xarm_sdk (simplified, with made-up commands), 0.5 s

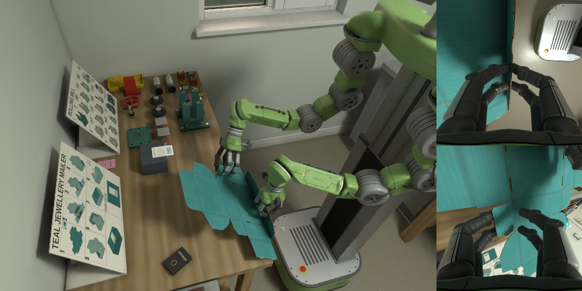R 569 -111 962, 38 50 -78, -21 86 46, 33, tips 18 -25 147, 18 24 147, -18 24 147, -18 -24 147. L 447 63 892, 9 0 -100, -100 0 -9, 0, tips 18 7 144, 18 -5 143, -18 -5 143, -18 7 144. Base. Camera 822 594 1893, -21 -66 -72, -96 26 4
right.set_servo_cartesian([568.8, -110.9, 961.8, 149.4, 25.6, 179.1])
right.set_gripper_position(222)
right.move_thumb(18.2, -25.0, 146.9)
right.move_index(18.4, 23.9, 146.7)
right.move_middle(-18.4, 23.9, 146.7)
right.move_ring(-18.4, -24.4, 146.8)
left.set_servo_cartesian([447.4, 63.2, 891.9, -174.9, 0.1, -89.8])
left.set_gripper_position(0)
left.move_thumb(18.3, 7.2, 143.8)
left.move_index(18.4, -5.1, 143.0)
left.move_middle(-18.4, -5.2, 143.2)
left.move_ring(-18.4, 6.9, 143.9)
base.move(0.0, 0.0, 0.0)

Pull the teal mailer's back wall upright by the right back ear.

right.set_servo_cartesian([565.3, -100.1, 968.1, 162.5, 7.0, 179.5])
right.set_gripper_position(176)
right.move_thumb(18.2, -27.4, 146.9)
right.move_index(18.4, 14.5, 146.7)
right.move_middle(-18.4, 14.5, 146.7)
right.move_ring(-18.4, -15.0, 146.8)
left.set_servo_cartesian([448.7, 62.9, 891.1, -174.9, 0.1, -89.9])
left.move_thumb(18.3, -5.8, 136.8)
left.move_index(18.4, 13.1, 133.7)
left.move_middle(-18.4, 13.8, 132.9)
left.move_ring(-18.4, -15.1, 130.9)
base.move(0.1, 0.0, 0.0)
